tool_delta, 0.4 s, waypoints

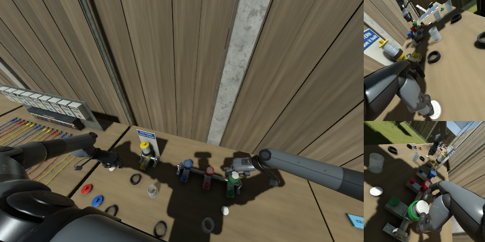R 284 655 279, -2 100 1, -96 -2 29, 18, tips 17 22 108, 26 69 109, 6 45 65, -13 42 58. L -414 731 358, 3 100 0, -100 3 -9, 29, tips 18 -15 108, 27 -78 109, 6 -44 75, -13 -40 67. Base. Camera 775, 0 68 73, 100 0 0

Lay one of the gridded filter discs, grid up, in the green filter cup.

R501499500500499500496t500502499i500496499m500500500r500499501 L484545521499499495501t500500500i500500500m500500500r500500500 B500500500
